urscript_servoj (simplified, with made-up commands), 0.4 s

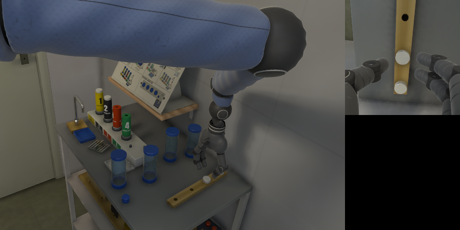R joints 84 56 -119 81 -56 2 54, 749 -571 80, 0 1 -100, 46 89 0, 44, tips 0 -34 177, 15 32 178, -15 32 178. Torso joints 932. Base. Camera -124 -708 814, 81 28 -51, 37 -92 8
servoj([1.4645, 0.9716, -2.0795, 1.4073, -0.9724, 0.0316, 0.9340])
rq_move(181)
set_thumb([0.000, -0.034, 0.177])
set_index([0.015, 0.032, 0.178])
set_middle([-0.015, 0.032, 0.178])
set_torso([0.932])
set_base([0.000, 0.000, 0.0000])

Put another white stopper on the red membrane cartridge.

servoj([1.4565, 0.9720, -2.0784, 1.4005, -0.9633, 0.0250, 0.9374])
set_thumb([0.000, -0.035, 0.177])
set_index([0.015, 0.033, 0.178])
set_base([0.000, 0.000, 0.0005])
